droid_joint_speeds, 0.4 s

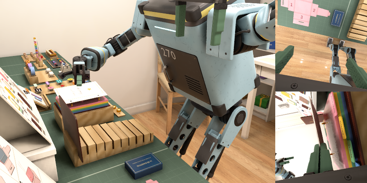R joints 39 60 -32 111 -42 37 2, 460 -187 127, 32 94 -14, 0 -15 -99, 1. L joints 20 118 38 117 -49 102 -138, 329 353 402, 0 0 -100, 0 -100 0, 110. Torso joints 424. Base. Camera 738 810 506, -45 -81 -38, -87 49 0

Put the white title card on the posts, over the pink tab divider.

[-0.02, -0.02, 0.00, -0.02, 0.00, 0.00, -0.04, 1.00, 0.00, 0.00, 0.00, 0.00, 0.00, 0.00, 0.00, 0.00, 0.000, 0.000, 0.000, 0.000]
